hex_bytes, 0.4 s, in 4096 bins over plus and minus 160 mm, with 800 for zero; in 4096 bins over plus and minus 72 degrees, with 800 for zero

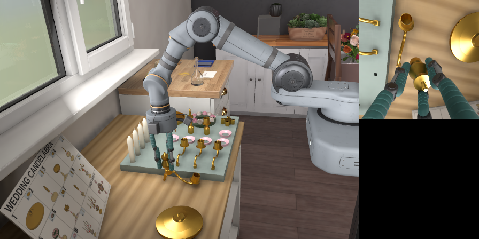R -87 634 973, 2 100 -8, 62 -8 -78, 37. Camera 746, -3 43 90, 100 7 0

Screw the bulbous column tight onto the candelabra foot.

5A1C9388778A7D34C7CCE
